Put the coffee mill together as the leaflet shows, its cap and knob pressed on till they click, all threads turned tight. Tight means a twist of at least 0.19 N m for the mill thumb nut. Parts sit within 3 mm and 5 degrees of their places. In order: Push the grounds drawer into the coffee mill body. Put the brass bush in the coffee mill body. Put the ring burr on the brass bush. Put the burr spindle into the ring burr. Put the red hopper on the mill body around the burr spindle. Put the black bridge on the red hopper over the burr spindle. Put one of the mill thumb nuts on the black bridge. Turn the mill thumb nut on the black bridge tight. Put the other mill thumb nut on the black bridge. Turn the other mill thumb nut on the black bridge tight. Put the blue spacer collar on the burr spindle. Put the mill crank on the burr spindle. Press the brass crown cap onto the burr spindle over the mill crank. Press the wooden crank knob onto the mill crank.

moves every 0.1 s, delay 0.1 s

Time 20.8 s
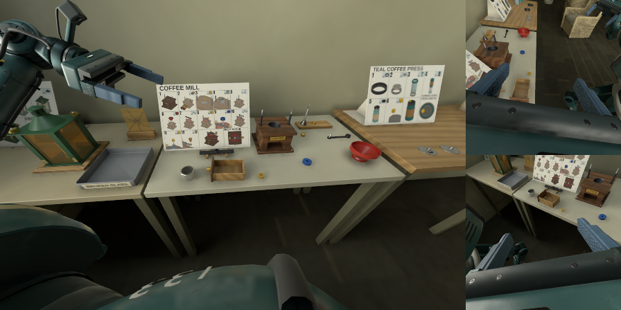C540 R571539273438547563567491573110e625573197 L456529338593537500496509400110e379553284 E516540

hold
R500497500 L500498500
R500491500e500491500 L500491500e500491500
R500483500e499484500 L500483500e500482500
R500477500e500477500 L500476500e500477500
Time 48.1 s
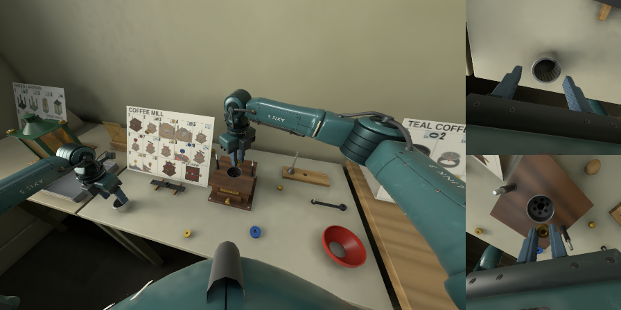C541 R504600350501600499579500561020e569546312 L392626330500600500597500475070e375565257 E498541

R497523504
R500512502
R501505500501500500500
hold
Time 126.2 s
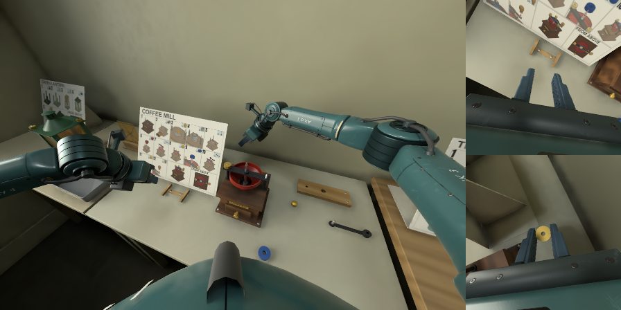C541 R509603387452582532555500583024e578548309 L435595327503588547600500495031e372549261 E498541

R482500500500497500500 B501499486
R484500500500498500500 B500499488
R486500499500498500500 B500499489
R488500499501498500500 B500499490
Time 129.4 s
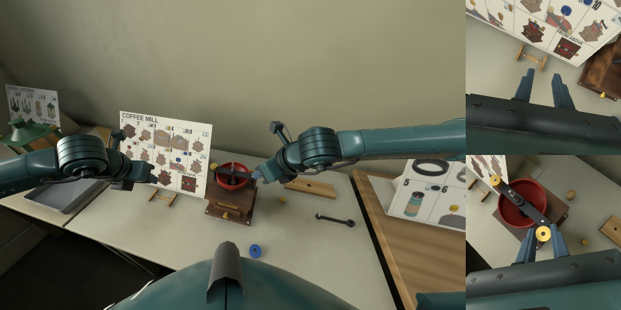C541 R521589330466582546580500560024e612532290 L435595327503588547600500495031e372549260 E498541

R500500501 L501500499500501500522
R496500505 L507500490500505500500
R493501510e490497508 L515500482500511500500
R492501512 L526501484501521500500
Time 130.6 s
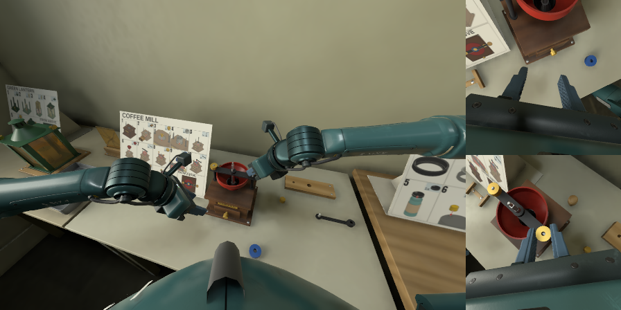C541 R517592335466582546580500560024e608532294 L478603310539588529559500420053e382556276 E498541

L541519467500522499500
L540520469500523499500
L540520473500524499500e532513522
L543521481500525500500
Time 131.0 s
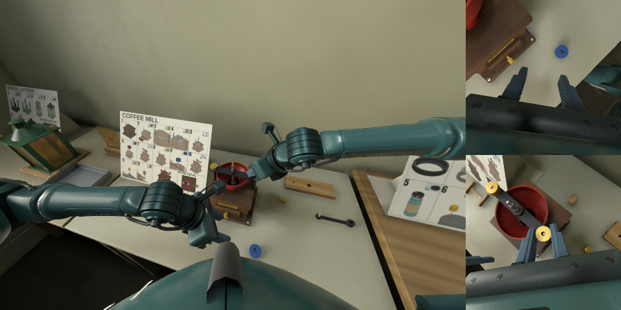C541 R517593335466582546580500560024e608533294 L499613295548587511523500403053e398566289 E498541

L546522490500525500500
L543525494500522499500
L537527496500519499500
L521525498500511499500
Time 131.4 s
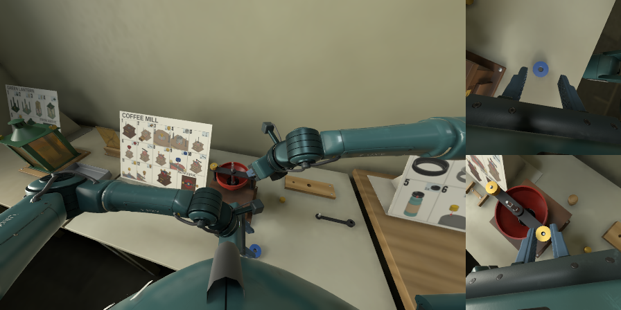C541 R517593335466582546580500560024e607533294 L516623291549587496492500400053e412570296 E498541

L507521499
L500513500500500500500
L499504501500500500500
hold
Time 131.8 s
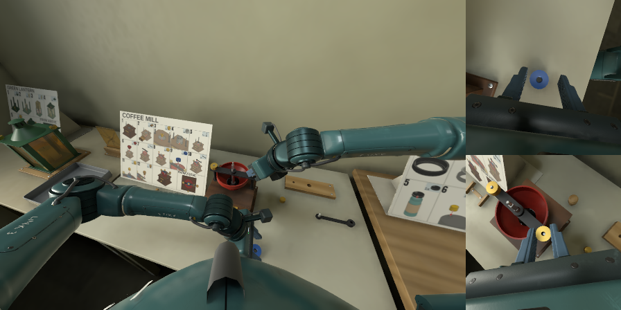C541 R517593335466582546580500560024e608533294 L520630291549587493485500401053e418575297 E498541

hold
R500503500
R500506500500500500510
R500505500500500500509
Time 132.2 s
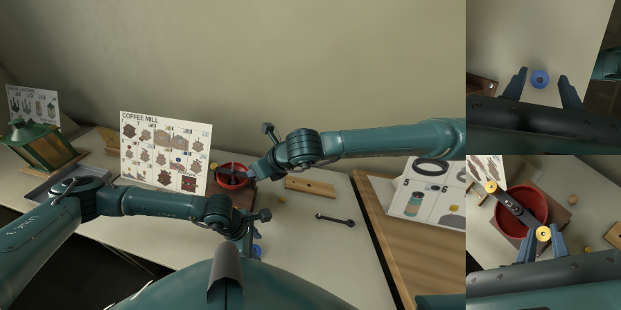C541 R517594335466582546580500560024e608533294 L520630291550587493486500401053e418575297 E498541

hold
hold
R500500500499500499500
R501501500495500496500
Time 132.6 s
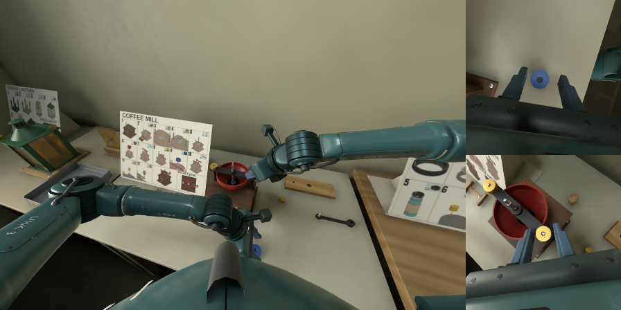C541 R517595335466582546580500560033e607534294 L520630291550587493486500401053e418575296 E498541

R501501500490500492500
R501502500485500488500
R501502499481501485500e471483517
R501502499479501484500
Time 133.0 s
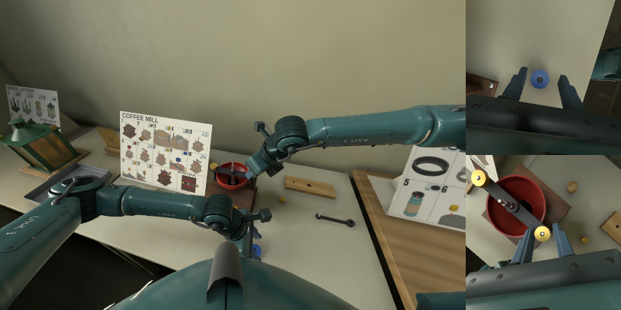C541 R517596335481595526581500559033e598528300 L520630291549587493486500401053e418575296 E498541

R501502499480500485500
R501501498484500488500
R501501498489500492500
R500500499494500496500
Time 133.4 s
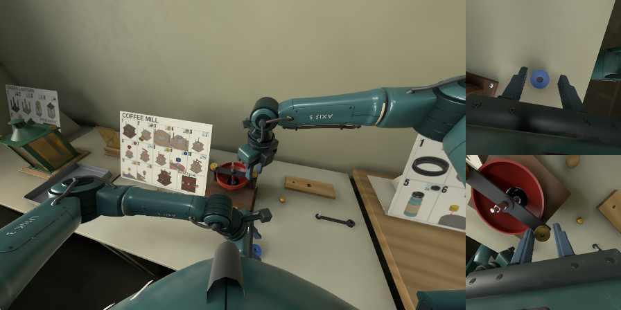C541 R517596334498600503580500559033e588527305 L520630291549587493486500401053e418575296 E498541

R500500500
hold
hold
R500500499500476500500
R500500498500451500500
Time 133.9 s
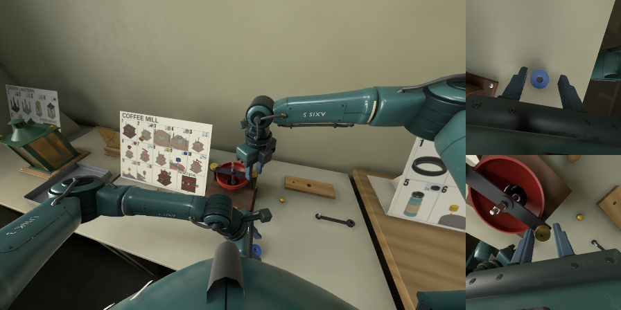C541 R517596334500600499577500563033e586527306 L520630291550587493486500401053e418575296 E498541

R500500498500443500500
R500500499500443500500e500501500
R500500500500442500500
R500500500500443500500
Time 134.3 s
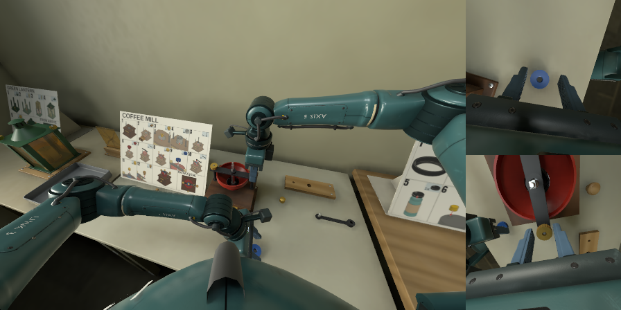C541 R517596333500600500513500599033e586528306 L520630291549587493486500401053e418575296 E498541

R500500500499442499500
R500500500499442499500
R499500501499443500500
R500500500500443500500e501502500
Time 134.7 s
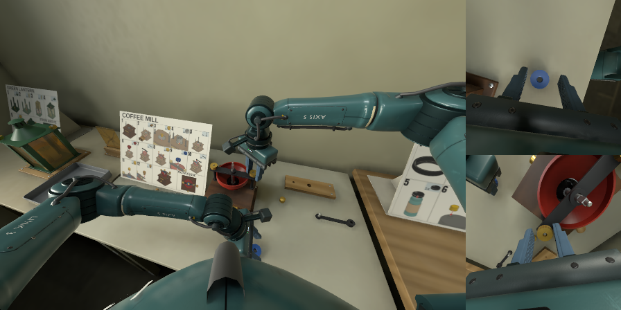C541 R517596333500600500432500573033e587530306 L520630291550587493486500401053e418575296 E498541

R500500500500443500500
R500500500499442500500
R500500500499442499500
R500500500500443500500e500501500
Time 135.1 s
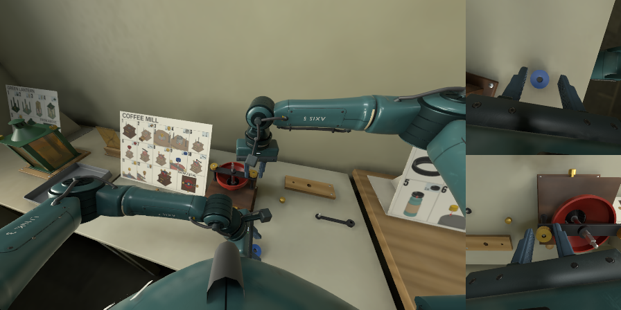C541 R517596333500600500400500493033e587532307 L520630291550587493486500401053e418575296 E498541

R500500500500443500500
R500500500500446500481
R500501500499467499500
R500500500500489499500
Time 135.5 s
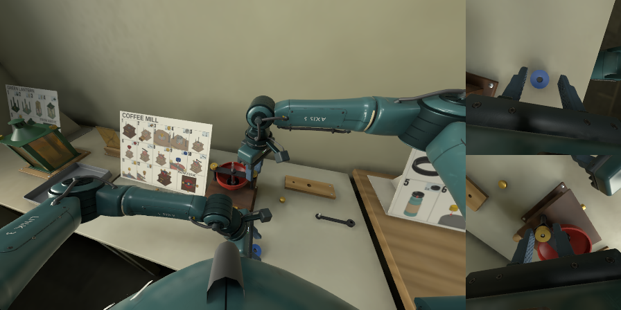C541 R517596333500600500444500417026e587533307 L520630291550587493486500401053e418575297 E498541

R499500499500498500500
R499500499500504500500
R499500499500526500500
R499500499500548501500e499496500
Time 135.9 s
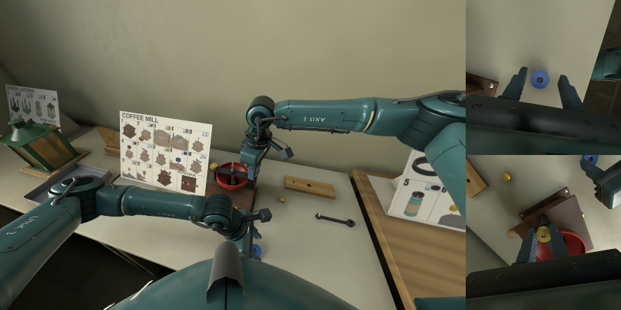C541 R518596333500600500446500416022e587533307 L520630291549587493486500401053e418575296 E498541

R499500499501557501500
R500500500501558500500
R500500500501559500500
R500500500501558500500e501495499
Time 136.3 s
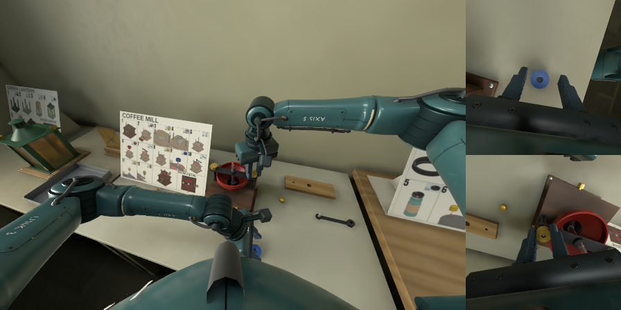C541 R517596333500600500402500480022e587532307 L520630291550587493486500401053e418575296 E498541

R501500500501558500500
R501500500501559500500
R501500500501559500500
R502500500501559500500e500494499
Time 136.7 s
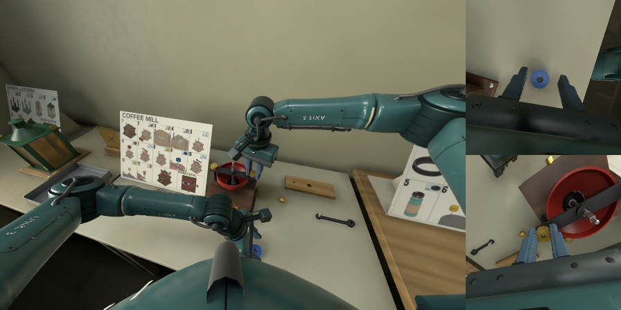C541 R517596333500600500431500572022e586531306 L520630291550587493486500401053e418575296 E498541

R502500499501559500500
R502500499501559500500
R502500499501559500500
R502500498501559500500e500493499
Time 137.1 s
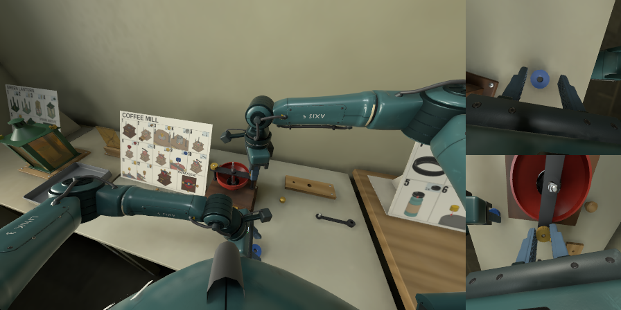C541 R517596334500600500503500600022e586529306 L520630291550587493486500401053e418575296 E498541

R503500498500559500500
R502500497500559500500
R502500497500558499500
R502500497500558499500e498492499
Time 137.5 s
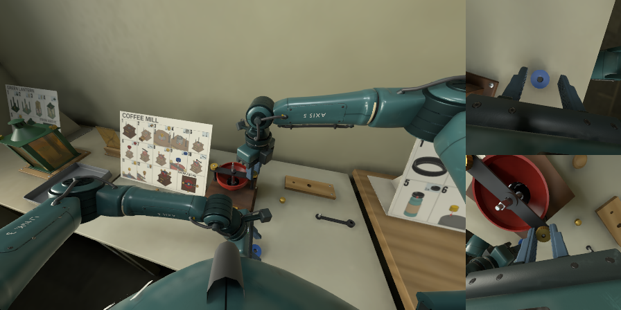C541 R517596334499600500580500560022e586527306 L520630291550587493486500401053e418575296 E498541

R502500497500559500500
R502500496500558500500
R501500496500559500500
R501500496500559500500e497492499
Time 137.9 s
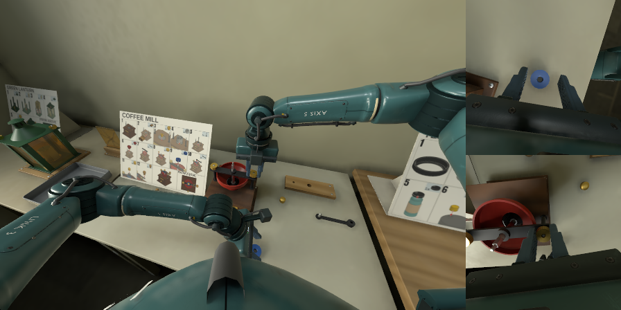C541 R517596334500600501594501465022e585524305 L520630291550587493486500401053e418575296 E498541

R500500497500559500500e497491499
R500500497500558500500
R500500497500558501500
R500500497500554501500
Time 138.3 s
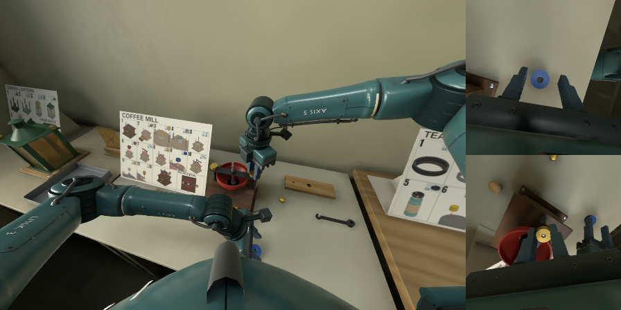C541 R517596334500600500530500405022e584521305 L520630291550587493486500401053e418575296 E498541

R500500498500533500500
R500500498500512500500
hold
hold
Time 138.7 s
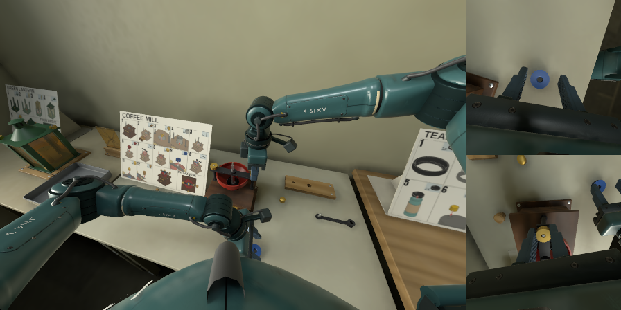C541 R517596334500600500489500401022e584520305 L520630291549587493486500401053e418575296 E498541

R500500498500499500510
R500500498500499500509
hold
hold
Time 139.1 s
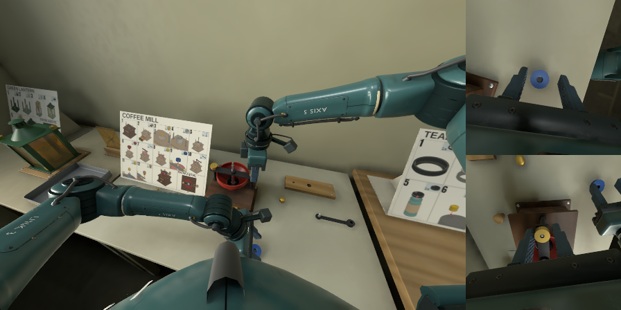C541 R517596333500600500489500401031e584520305 L520630291550587493486500401053e418575297 E498541

R500500501500496500500
R500500500500475500500e500500500
R500500500499453500500
R500500500499443500500
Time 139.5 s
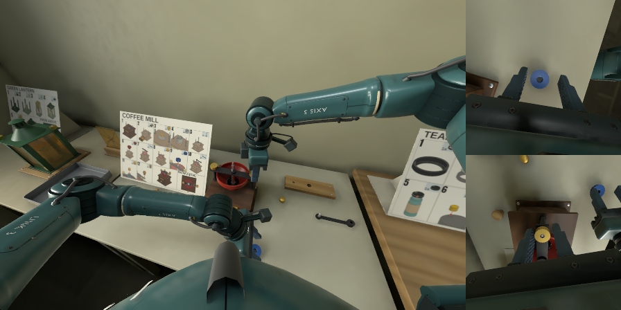C541 R517596333500600500516500401031e584521305 L520630291550587493486500401053e418575296 E498541

R500500500500441500500
R499500500500442500500
R500500500500442500500
R500500500499442500500e502504500
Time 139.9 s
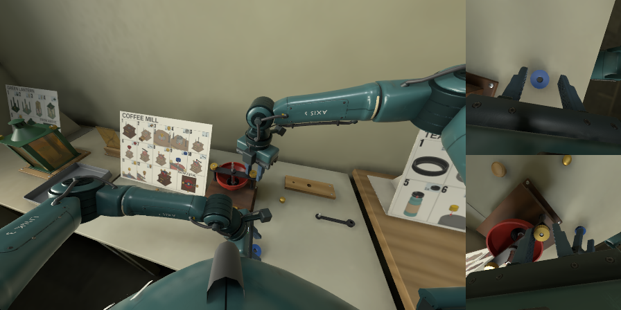C541 R517596333500600500581500441031e585524306 L520630291550587493486500401053e418575296 E498541

R500500500499441499500
R500500500500442500500
R500500500500442500500
R500500500500441500500
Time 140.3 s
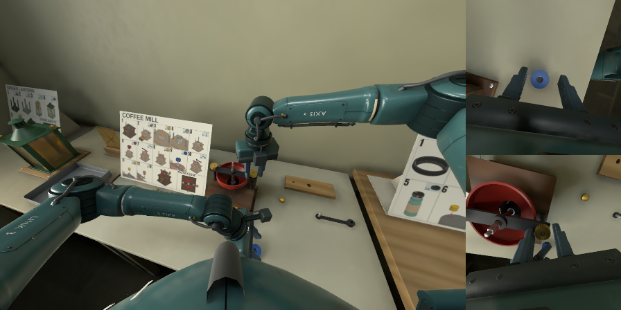C541 R517596333500600500597500526031e586526306 L520630291550587493486500401053e418575296 E498541

R500500500499441500500e499503501
R500500500499441500500
R500500500500442500500
R500500500500442500500
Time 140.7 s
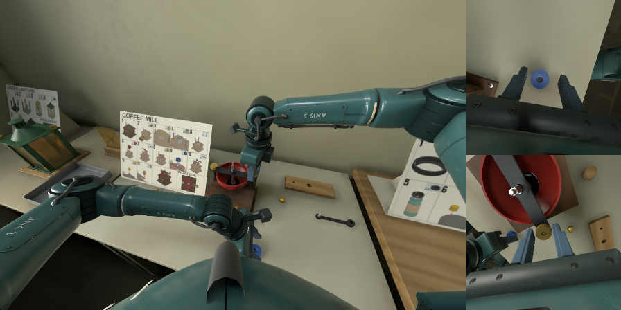C541 R517596333500600500529500596031e586529306 L520630291550587493486500401053e418575296 E498541

R500500500500441500500
R500500500499441499500e498502501
R500500500499442499500
R499500500500442500500
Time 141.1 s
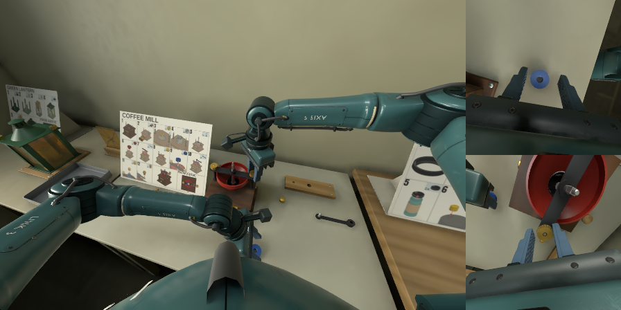C541 R518596333500600500453500588031e586530306 L520630291549587493486500401053e418575296 E498541

R500500500500442500500
R500500500499441500500
R500500500499442500500e500500500
R500500500500442499500
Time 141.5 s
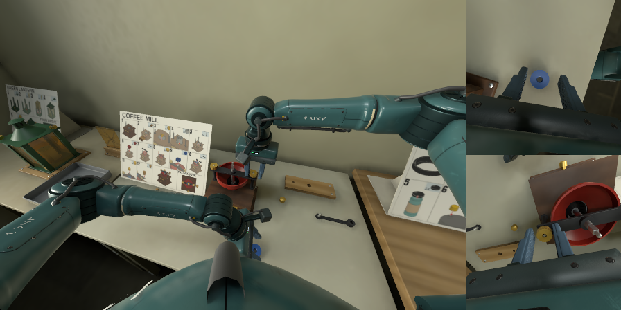C541 R517596333500600500400500507031e587532306 L520630291550587493486500401053e418575297 E498541

R500500500500442499500
R500500500499442500500
R500500501499445500482
R500500500500466500500
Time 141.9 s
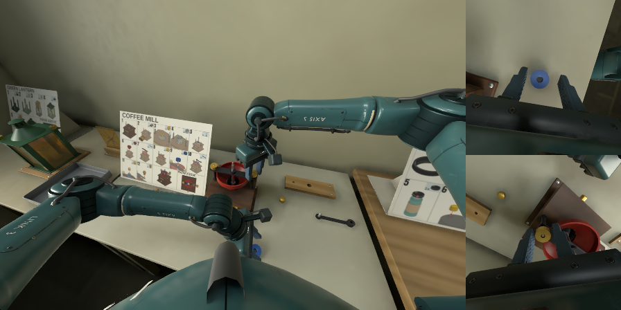C541 R517596333500600500424500435031e587533306 L520630291550587493486500401053e418575297 E498541

R500500500500489500500
hold
hold
hold
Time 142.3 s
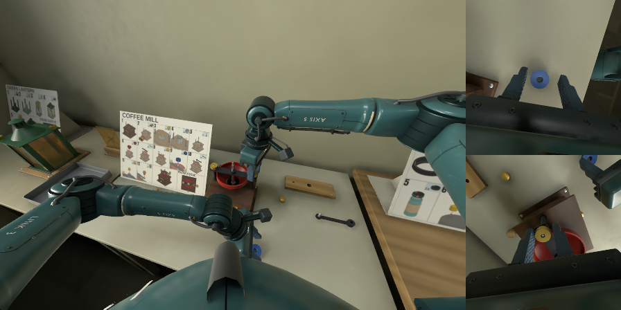C541 R517596333500600500447500415031e587534306 L520630291550587493486500401053e418575297 E498541

hold
hold
R499500499500504500500
R499500499500525500500
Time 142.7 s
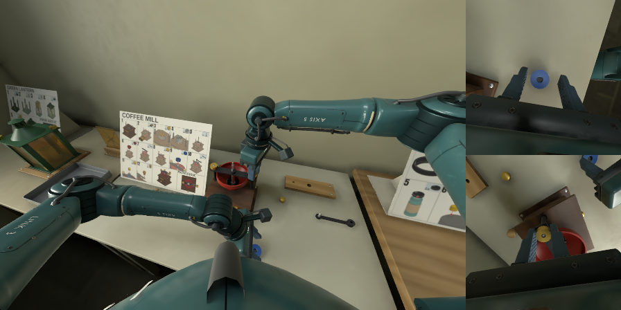C541 R518596333500600500447500415024e587534306 L520630291549587493486500401053e418575296 E498541

R499500499500547500500e499495500
R499500499501557500500
R500500499501559500500
R500500500501559500500
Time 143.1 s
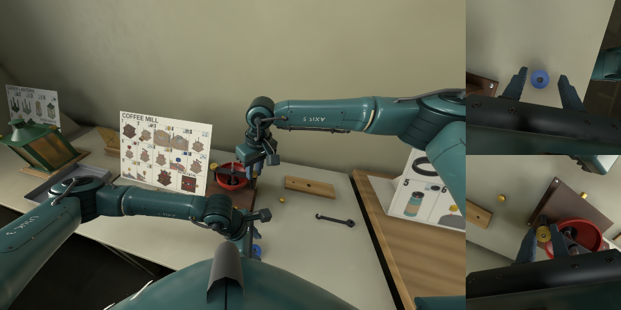C541 R517597333500600500405500470024e587533306 L520630291549587493486500401053e418575296 E498541

R500500500500558500500e498494500
R501500500501559500500
R501500500501559500500
R501500500501558500500
